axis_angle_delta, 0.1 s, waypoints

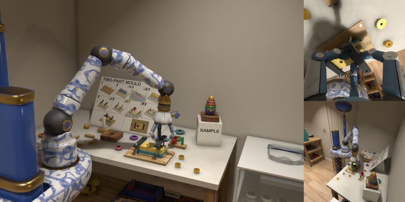R 413 -306 81, -10 2 -100, -86 -51 7, 27, tips 0 -22 131, 20 12 132, -17 8 131. Base. Camera -926 -797 708, 89 36 -29, 39 -92 4

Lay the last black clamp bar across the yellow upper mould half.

position: 0.1 0.0 -0.4; rotation: 0.72 0.53 -0.45 0.6; gripper: 1.2; thumb: 0.0 0.2 -0.1; index: -0.6 -0.3 -0.3; middle: 0.4 0.2 -0.1
base: 0.0 0.0 0.0
